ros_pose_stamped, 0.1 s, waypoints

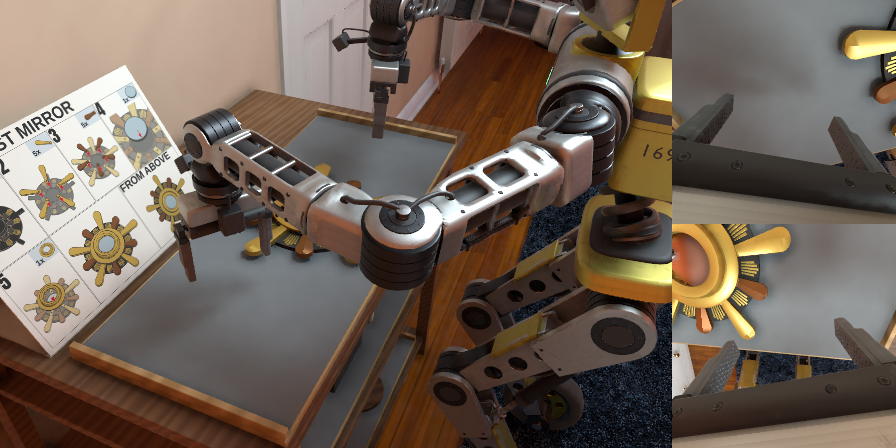R 401 0 940, 5 2 -100, 33 -94 0, 110. L 485 411 874, 0 0 -100, -59 -81 0, 110. Base. Camera 63 972 1457, 32 -73 -60, -91 -41 1
right_pose: {position: {x: 0.4006, y: 0.0003, z: 0.9405}, orientation: {x: -0.986, y: -0.166, z: -0.026, w: 0.004}}
right_gripper: {position: 0.1098}
left_pose: {position: {x: 0.4849, y: 0.4110, z: 0.8745}, orientation: {x: -0.951, y: 0.309, z: -0.002, w: 0.001}}
left_gripper: {position: 0.1098}
base: {forward: 0.0000, left: 0.0000, turn_left: 0.000}

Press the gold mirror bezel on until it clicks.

finished: true
